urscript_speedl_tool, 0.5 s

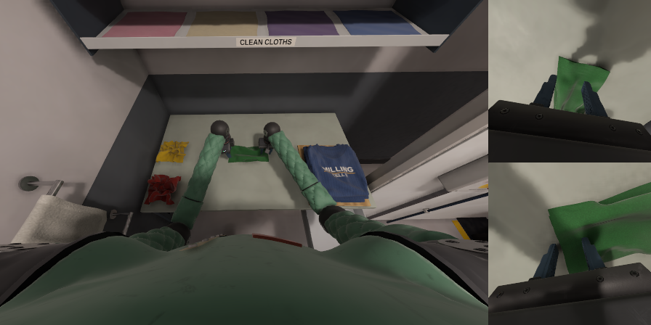R 137 850 600, -4 100 3, -100 -4 -1, 43. L -86 781 553, 14 99 8, -2 -8 100, 45. Base. Head 0 58. Camera 1663, 0 85 52, 100 0 0

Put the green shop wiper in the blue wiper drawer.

speedl(in_tool([-0.001, 0.008, 0.001, -0.02, -0.01, 0.00]), a=5) # right
rq_move(187) # right
speedl(in_tool([0.000, 0.000, 0.000, 0.00, 0.00, 0.00]), a=5) # left
rq_move(150) # left
set_base([0.000, 0.000, 0.000])
set_head([0.00, 0.00])
